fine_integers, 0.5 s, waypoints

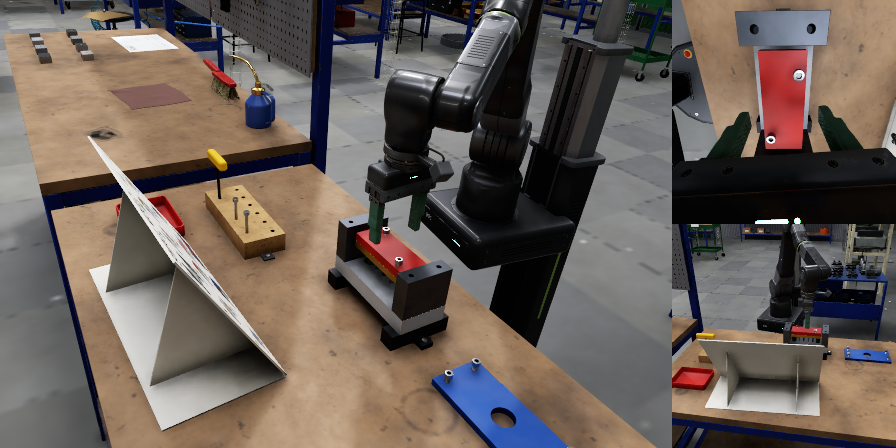R 475 270 165, 0 0 -100, 97 22 0, 76. Base. Camera 881 934 624, -35 -78 -51, -93 37 6
47498,27030,16508,-19561,-24560,9,7575,0,0,0

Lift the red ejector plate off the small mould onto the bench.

47477,26723,12308,-20510,-23773,25,7575,-8,17,1
